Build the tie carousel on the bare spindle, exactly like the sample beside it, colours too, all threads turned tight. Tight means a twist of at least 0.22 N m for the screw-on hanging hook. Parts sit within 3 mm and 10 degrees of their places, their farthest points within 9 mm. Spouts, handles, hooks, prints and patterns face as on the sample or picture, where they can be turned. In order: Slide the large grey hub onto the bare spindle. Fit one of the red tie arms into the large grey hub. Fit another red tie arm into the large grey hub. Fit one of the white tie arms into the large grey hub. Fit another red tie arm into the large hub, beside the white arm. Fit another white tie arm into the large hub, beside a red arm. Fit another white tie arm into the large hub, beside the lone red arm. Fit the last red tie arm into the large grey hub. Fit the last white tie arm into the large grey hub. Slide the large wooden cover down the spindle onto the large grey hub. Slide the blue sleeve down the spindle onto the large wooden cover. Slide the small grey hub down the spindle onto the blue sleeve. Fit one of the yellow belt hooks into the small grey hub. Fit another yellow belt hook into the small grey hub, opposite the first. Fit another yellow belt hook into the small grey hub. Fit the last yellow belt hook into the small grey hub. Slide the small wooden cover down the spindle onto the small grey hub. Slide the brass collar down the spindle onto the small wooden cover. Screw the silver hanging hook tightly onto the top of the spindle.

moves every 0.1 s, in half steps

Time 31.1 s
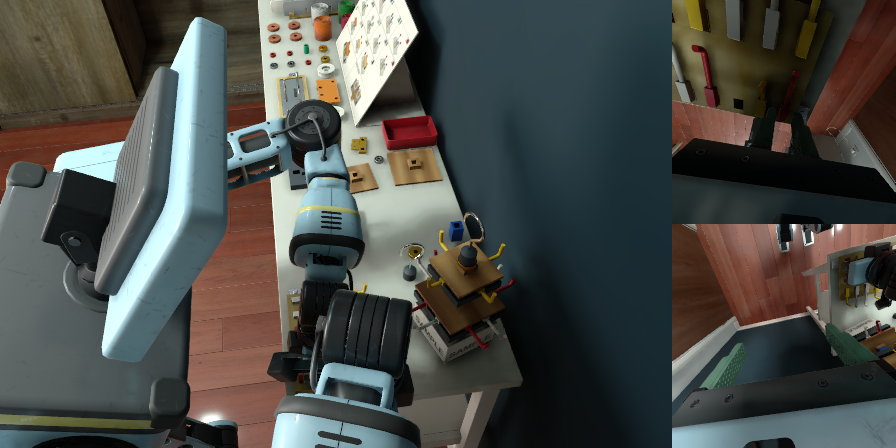C548 R506666319499600500487500599110e483628247 L482738372483598498512500401023e488663448

L500522500
hold
hold
L500500500499500498477
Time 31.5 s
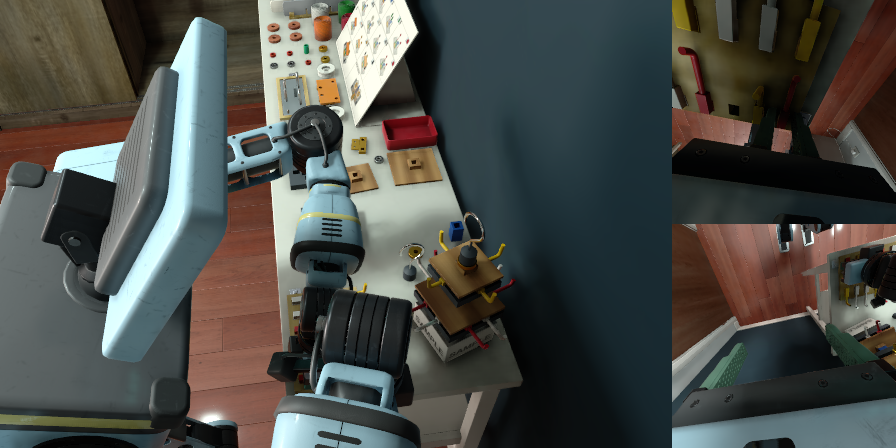C548 R506666319499600500487500599110e483628247 L482741372483598498512500401023e488665448

hold
hold
hold
hold
hold
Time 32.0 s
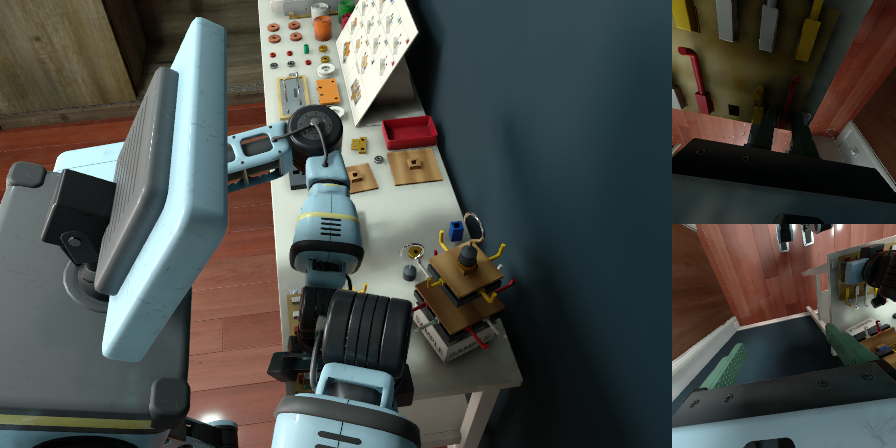C548 R506666319499600500487500599110e483628247 L482741372484599498512500401019e488665448

hold
hold
hold
hold
L500478500
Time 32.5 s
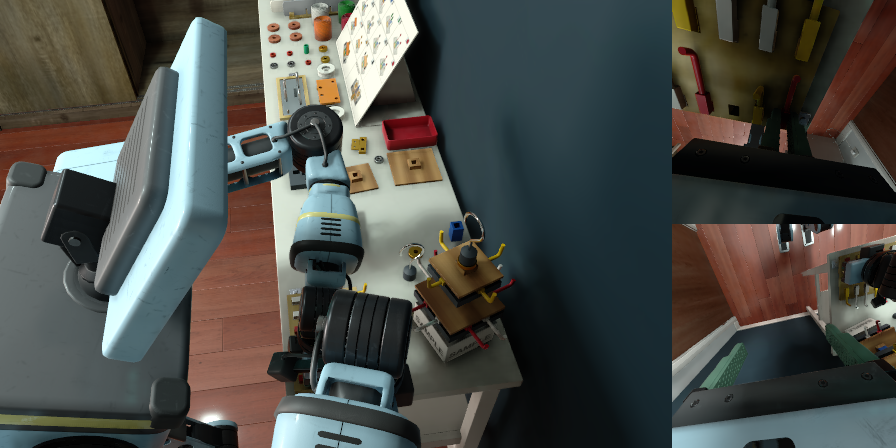C548 R506666319499600500487500599110e483628247 L482740372483599498512500401011e488665448

L499458503500498500500
L499448512500490500500
L498452521501478502500e484468532
L499468531501468502500e479474536
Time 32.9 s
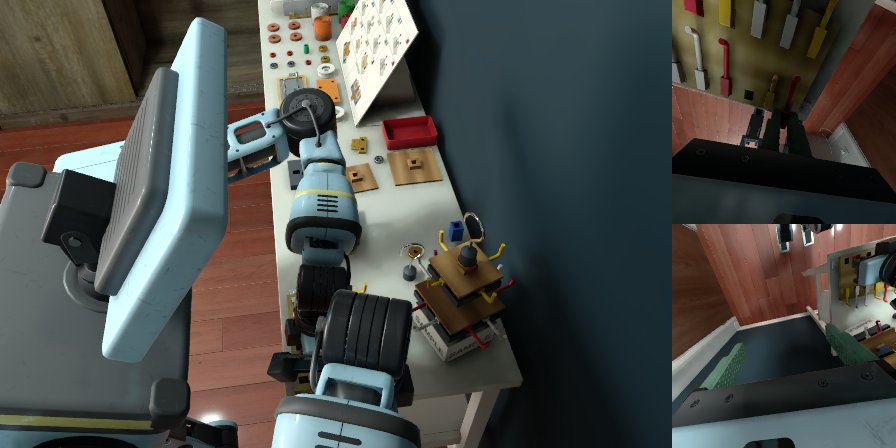C548 R506666319499600500487500599110e483628247 L482730375484599496523500403011e486659452

L499486536500464500500
L497496537500464500500
L497498537500462500500
L498498538500462500500
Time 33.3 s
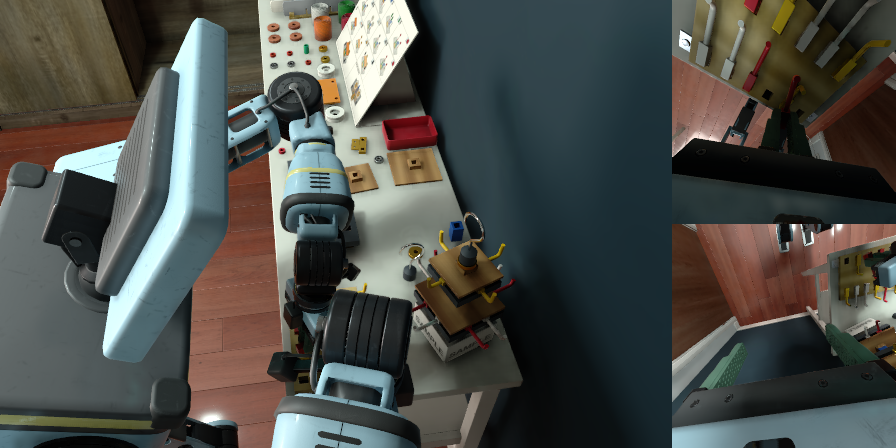C548 R506666319499600500487500599110e483628247 L481729383486599491550499413011e480657462

L500498538500462500500
L500498538500462500500
L500498538501462502500e466496542
L498498538501462502500e465494538
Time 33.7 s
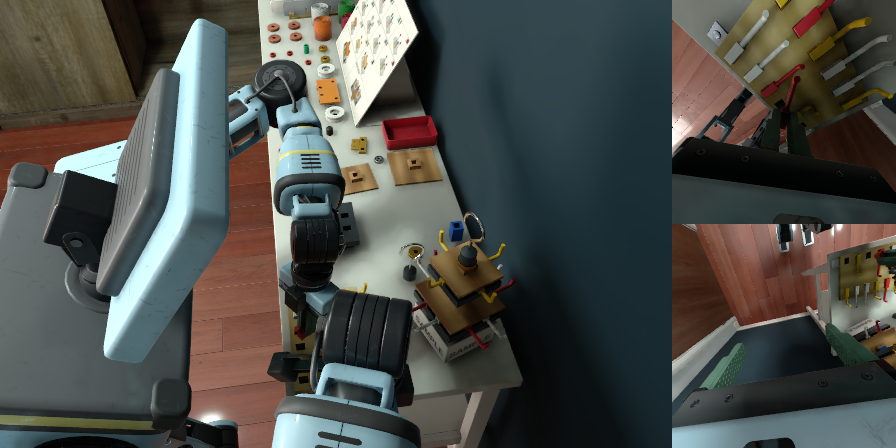C548 R506667319499600500487500599110e483628247 L481729392488598487573500431011e473657472

L497498537502462499500e464496536
L499496536502462499500e464500536
L500498538500462500500e461500535
L498498538500462500500
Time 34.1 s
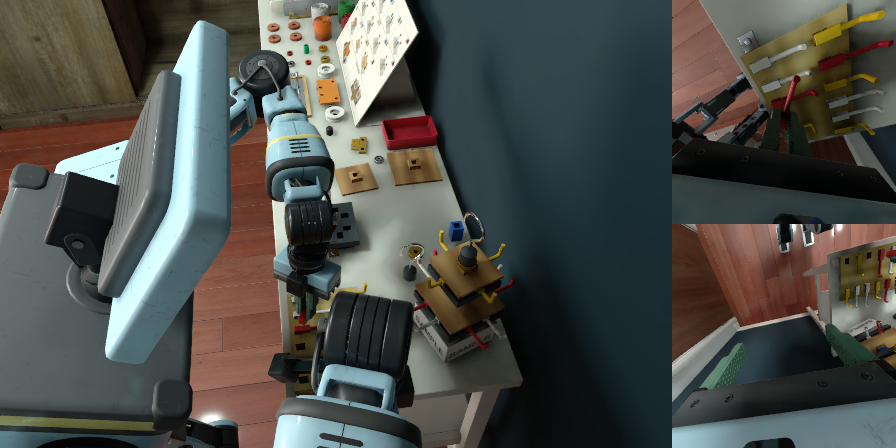C548 R506667319499600500487500599110e483629247 L481728399492599485588500452011e464657480

L500494538500462500500
L498498538500462500500
L500498539500462500500
L500498539500462500500
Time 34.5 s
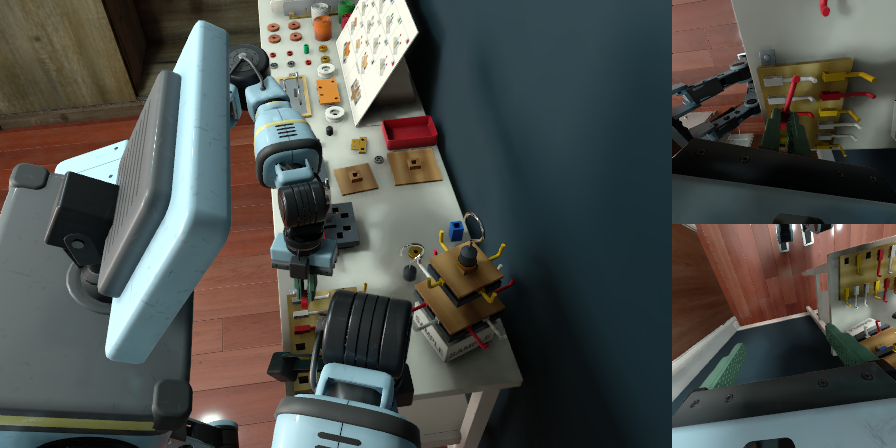C548 R506666319499600500487500599110e483628247 L481727409498599483598499483011e454658487

L498498538500462500500
L498498538500462500500e454500523
L500498538501464502500
L500498539501464502500
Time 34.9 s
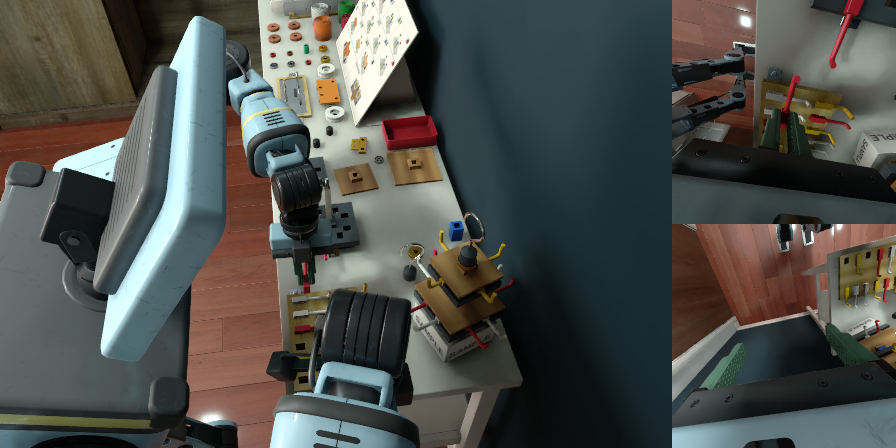C548 R506666319499600500487500599110e483627247 L481727417502599483599500511011e444659493

L499500540500462500500
L499496540502462499500
L498496538502462499500
L500498538500462500500
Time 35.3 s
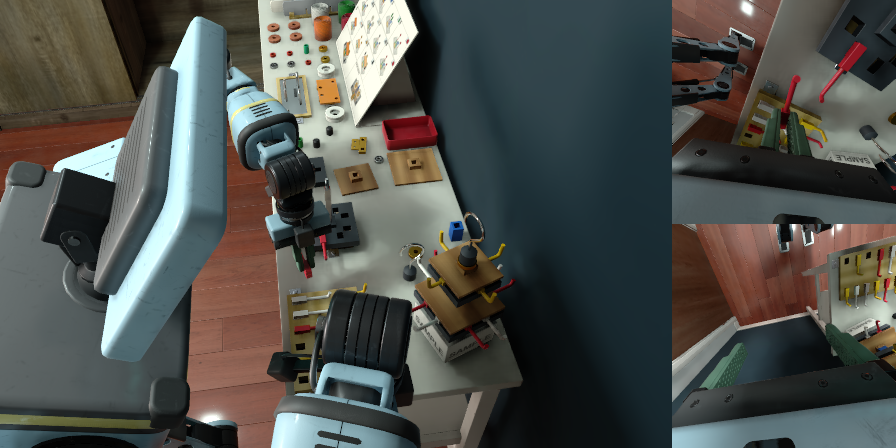C548 R506666319499600500487500599110e483628247 L480726426507599485592499539011e434661497

L500498539500462500500
L501498541500462500500
L499496540500462500500
L499496540500462500500
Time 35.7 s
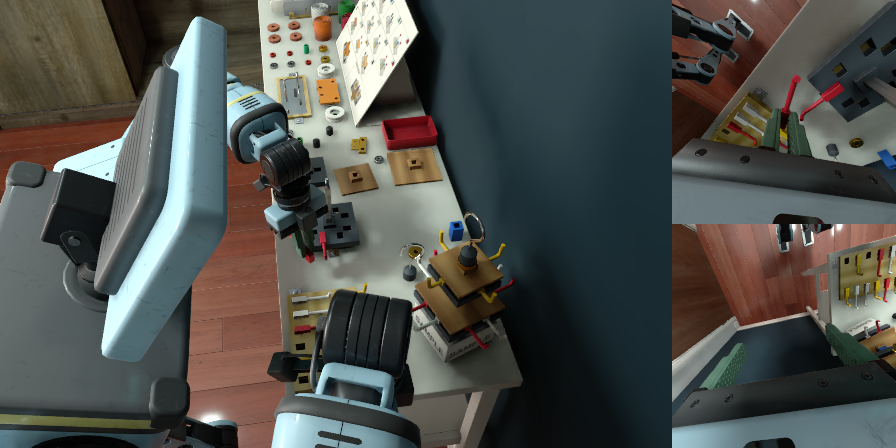C548 R506666319499600500487500599110e483628247 L480725435511599487577500564011e424664499

L499498540502462499500
L499498540502462499500
L499498540500462500500
L499498540500462500500
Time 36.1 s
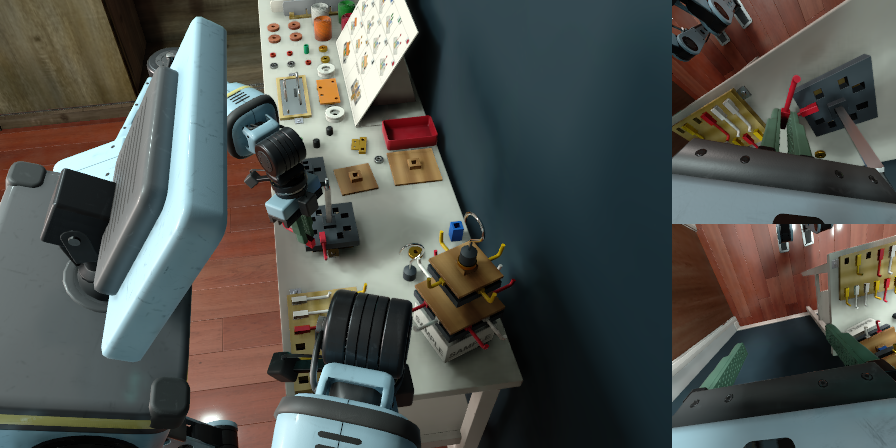C548 R506666319499600500487500599110e483628247 L480725442515598491558499581011e416666500

L499498540500462500500
L499496540500462500500
L499496540501462502500
L498498538501462502500
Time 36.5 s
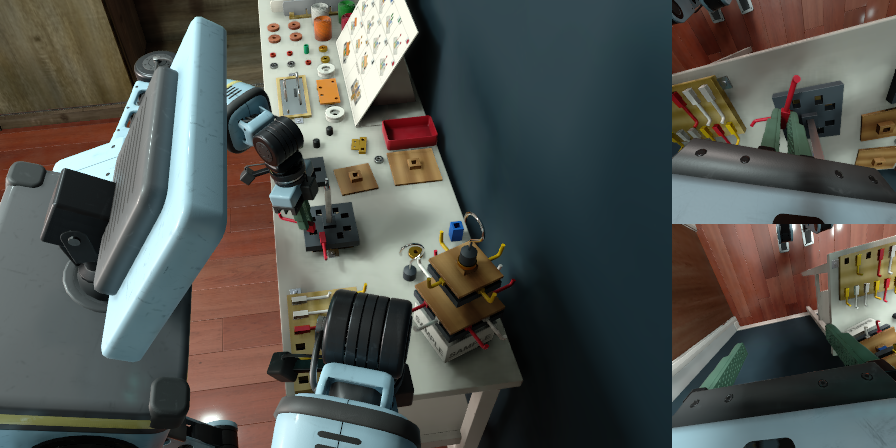C548 R506666319499600500487500599110e483628247 L480724452516599496529499596011e409668501

L498498538500462500500
L497498541500462500500
L497498541500462500500
L498502538500464500500
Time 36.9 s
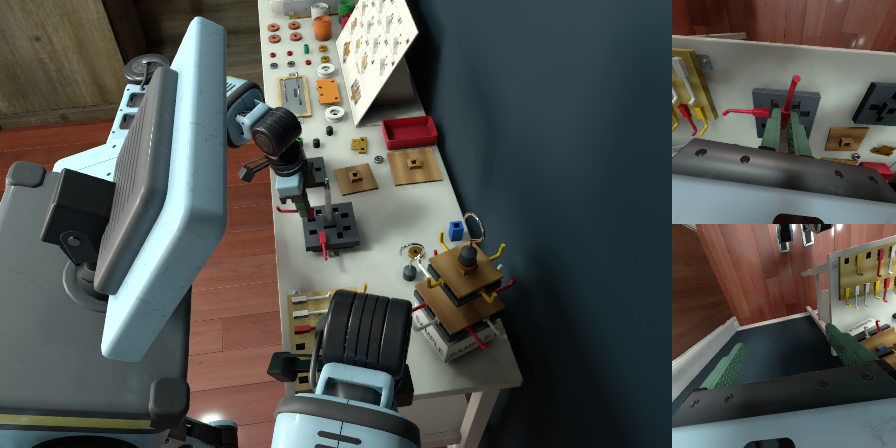C548 R506666319499600500487500599110e483628247 L479724461517599500501500600011e404669500

L498508534502468499500
L499524522502478499500
L500534509500490500500
L499524503
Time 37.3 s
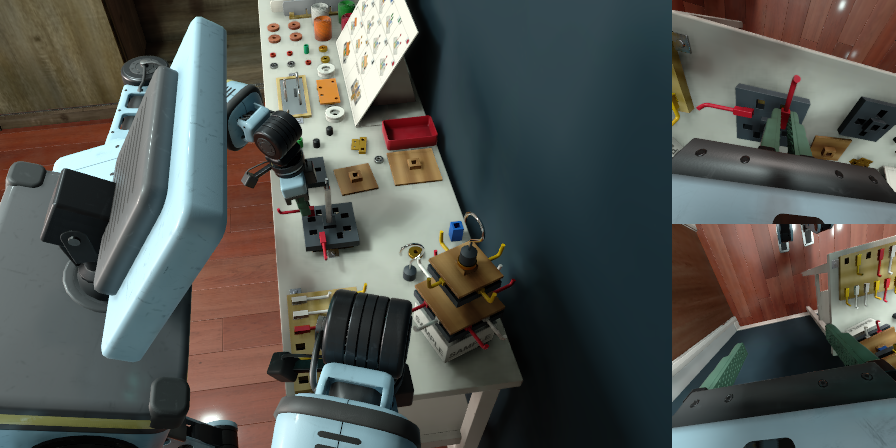C548 R506666319499600500487500599110e483628247 L479729465517598503487499599011e401670500

L500508500
hold
L500500500
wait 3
L500502500
L502506499
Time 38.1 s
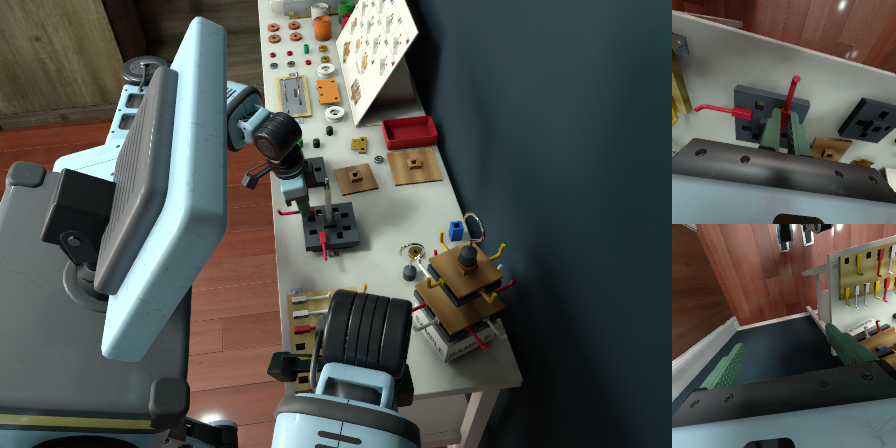C548 R506666319499600500487500599110e483628247 L479730465517598503487499599011e401670500

L502510499501500502500
L501510502
L501510502
L500510500
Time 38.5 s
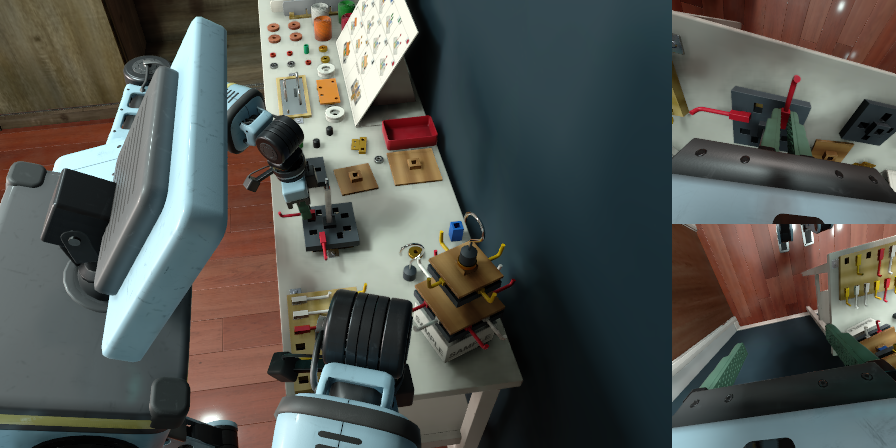C548 R506666319499600500487500599110e483628247 L479732465516599503487499599011e402670500

L499512498
L499512498
L500510500
L501510502
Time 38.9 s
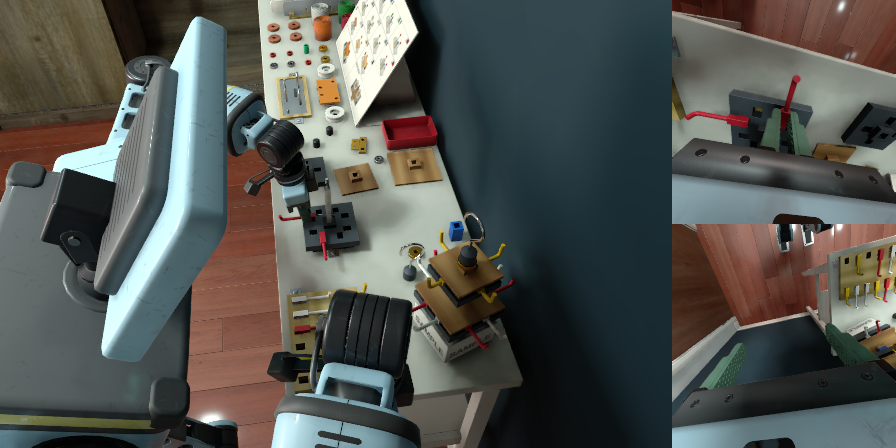C548 R506666319499600500487500599110e483628247 L479734465516599503487499599011e403670500

L500508500
hold
hold
hold
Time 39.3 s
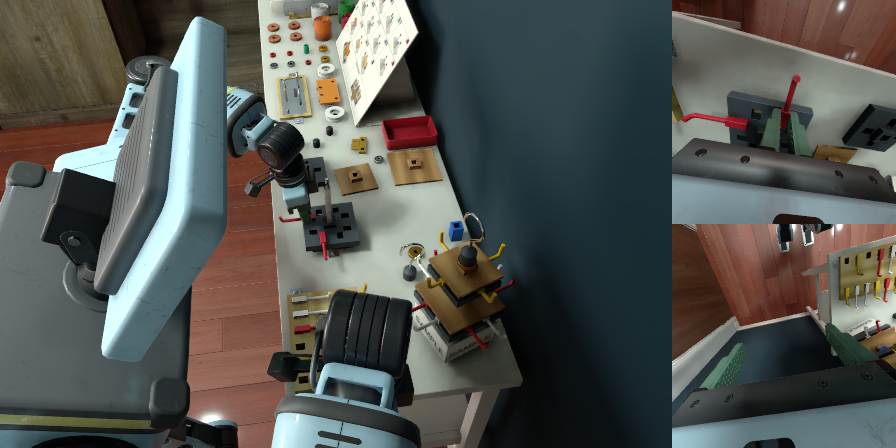C548 R506666319499600500487500599110e483628247 L479735465516599503487499599011e403670500

L500500500498500501512
hold
hold
hold
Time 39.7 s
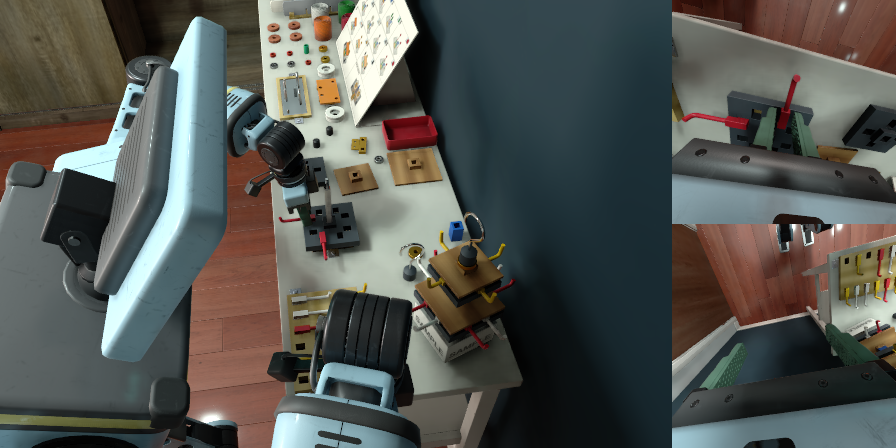C548 R506666319499600500487500599110e483628247 L479735465516599502487500599023e403670500

L500490500
L500472500502500499500
L499456487502500504500
L499446463500500509500
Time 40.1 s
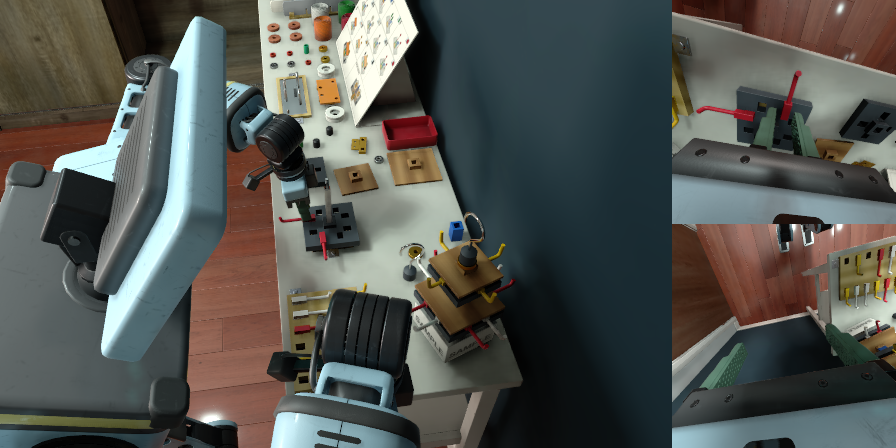C548 R506666319499600500487500599110e483628247 L479730464515599503487499599023e403670500

L500450436497500517500
L498464413497500523500
L496480401496502526500
L497492396495502528500e624468478
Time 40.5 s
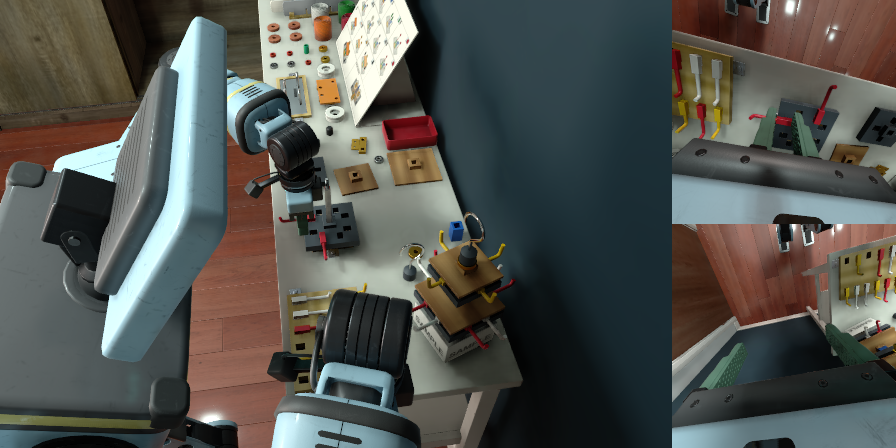C548 R506666319499600500487500599110e483628247 L478721444498600501488499599023e422665500

L497504396495500528500e624470468
L497514398496500526500e620482459
L495524403496500526500e612494451
L497532411496500524500
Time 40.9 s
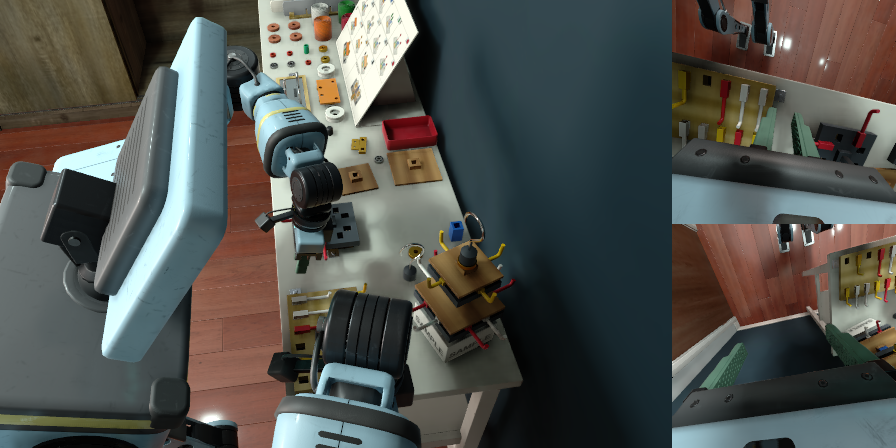C548 R506666319499600500487500599110e483628247 L477725422478597499488499599023e449661491

L498534433495500518500
L499538463
L499530487499500503500
hold
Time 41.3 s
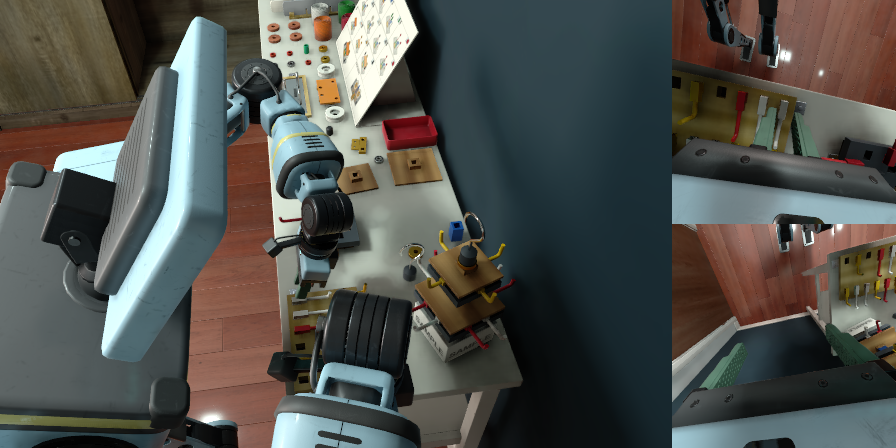C548 R506666319499600500487500599110e483628247 L477732415471596497488499599023e459664485

L500502500
hold
hold
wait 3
L500516500
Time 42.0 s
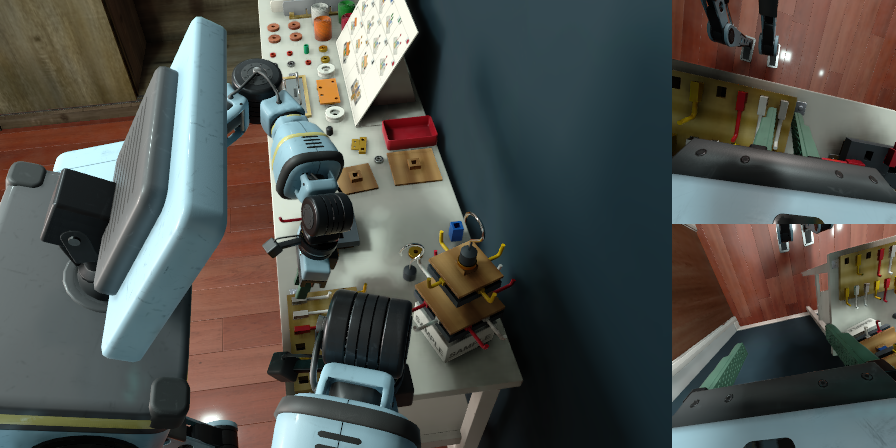C548 R506666319499600500487500599110e483628247 L477732415472596497488500599023e459664485

L500534500500498500500
L500540500
L500536500
L500522500
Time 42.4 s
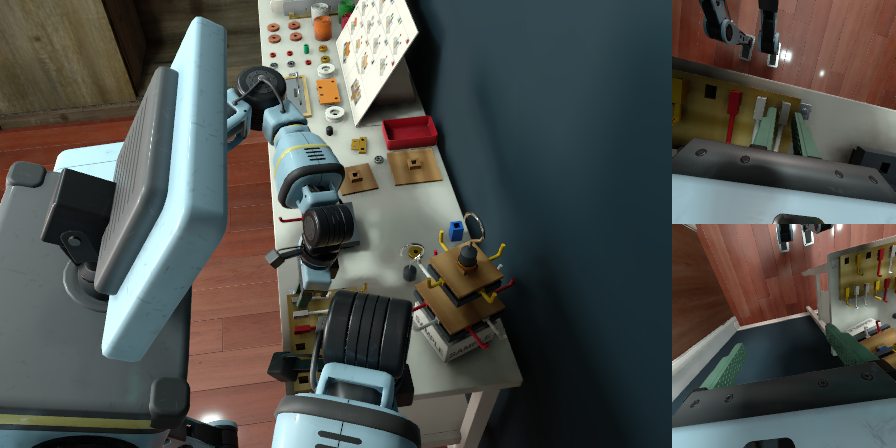C548 R506666319499600500487500599110e483628247 L477740415471596497488500599023e460668484

L500510500
hold
hold
L500498500500500500477
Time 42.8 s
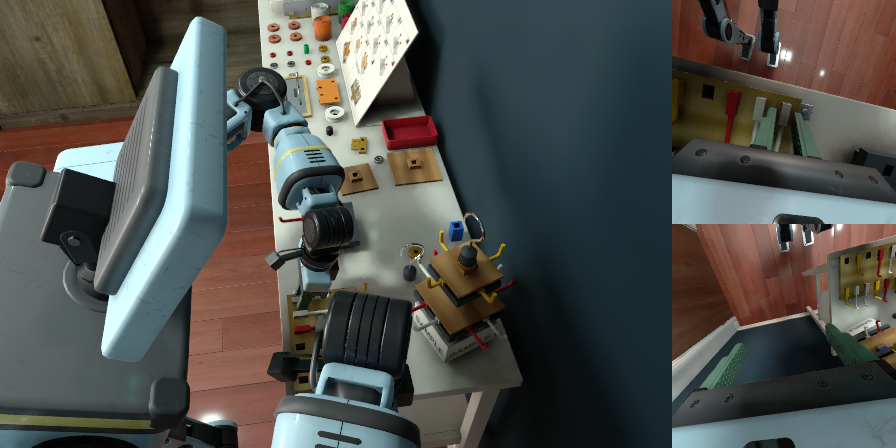C548 R506666319499600500487500599110e483628247 L477741415472596497488500599023e460669484

hold
L500500500
hold
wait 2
L500480500
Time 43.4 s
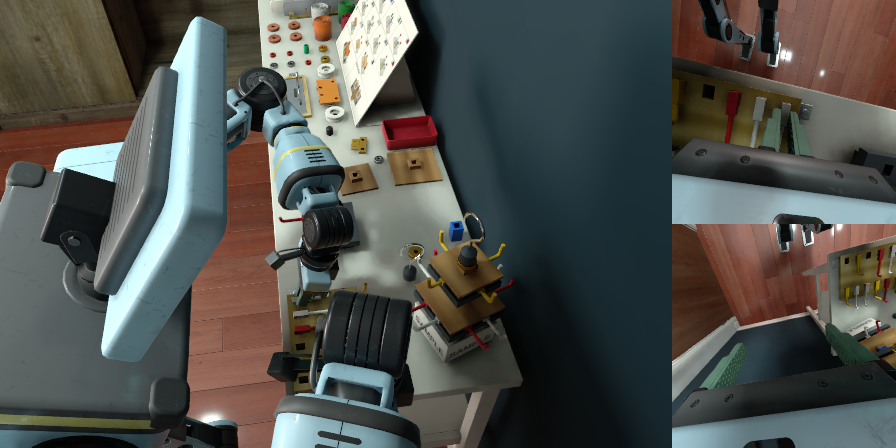C548 R506666319499600500487500599110e483628247 L477741415472596497488500599011e460669484

L503458503e496474502
L516440517e488464508
L531432534
L550440552
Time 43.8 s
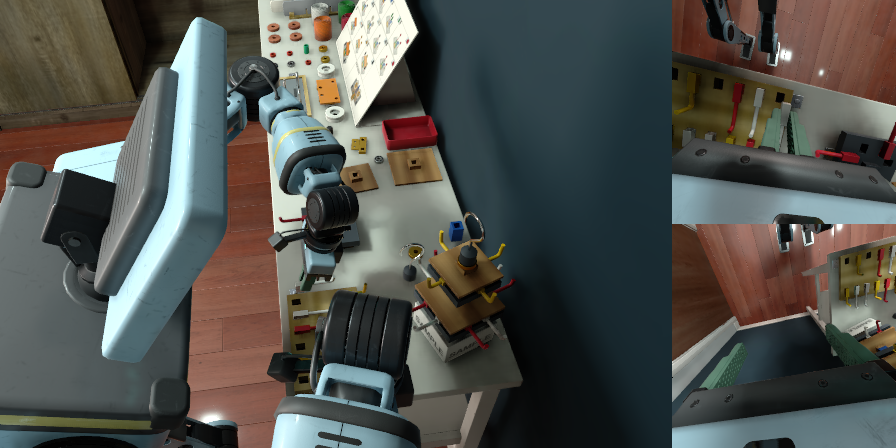C548 R506666319499600500487500599110e483628247 L479731417472596497488500599011e457663486

L563454566
L565466576
L562472584
L550484591e479494512
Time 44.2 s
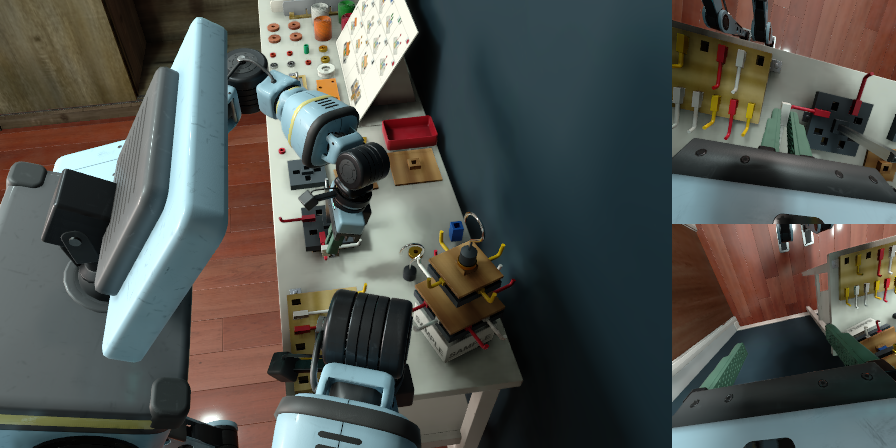C548 R506666319499600500487500599110e483628247 L494720434471596497487500599011e453661488

L540494598500500500500e475496513
L528506604e474502514
L519516604
L512526593
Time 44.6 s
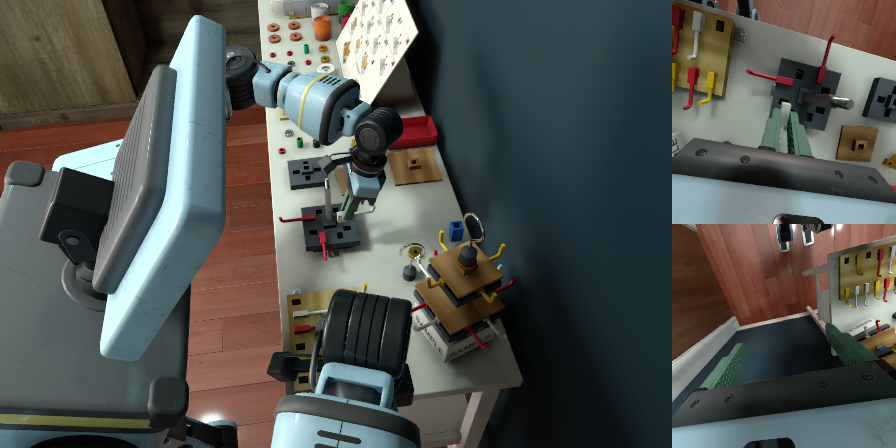C548 R506666319499600500487500599110e483627246 L501720454471596496487500599011e447661492

L510532579
L505536548
L503536521
L500524504
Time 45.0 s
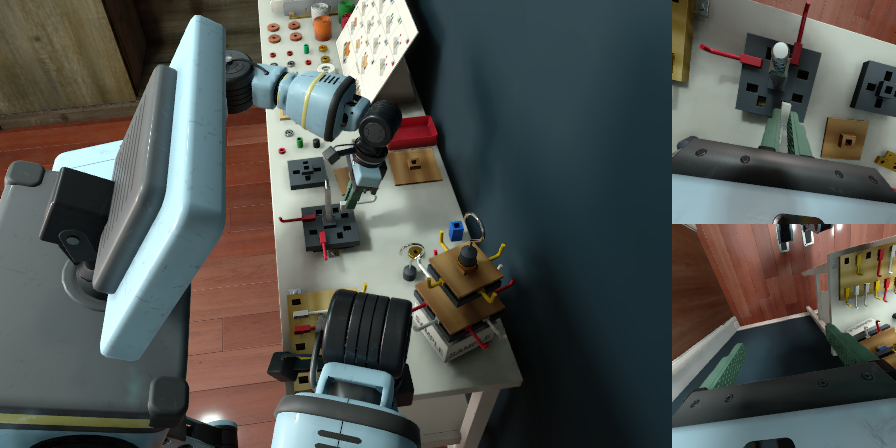C548 R506666319499600500487500599110e483627246 L502728468471596497487500599011e445664493

L500508500
hold
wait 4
L500502500
L502508499
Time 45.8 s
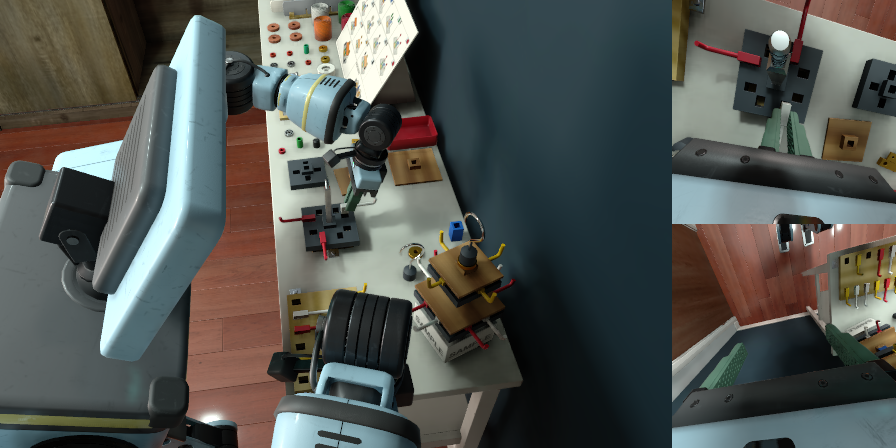C548 R506666319499600500487500599110e483627246 L502729468471596497488500599011e445665493

L502510499
L500510500
L500510500
L500512500
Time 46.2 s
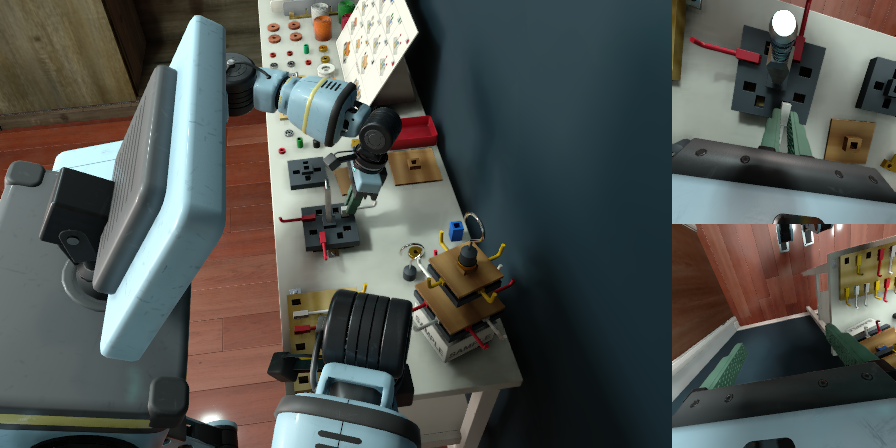C548 R506666319499600500487500599110e483627247 L502732468471596497488500599011e446666493

L500510500
L500510500
L500510500
L500512500
